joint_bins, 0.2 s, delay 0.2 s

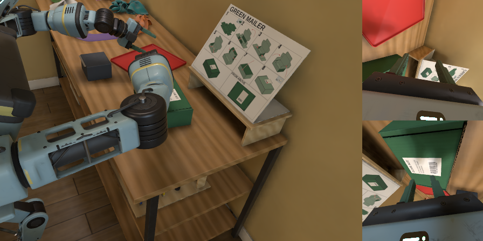R joints 123 3 -99 73 76 -49 -8, 632 120 142, 46 42 -78, -89 17 -43, 38. L joints 94 62 -63 95 53 -41 -55, 695 378 183, 85 -15 -50, 51 -1 86, 69. Torso joints 389. Base. Camera 200 -660 747, 44 62 -65, 87 -49 12

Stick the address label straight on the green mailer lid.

131 152 130 151 128 126 126 127 128 128 128 128 128 128 128 161 128 128 128 128
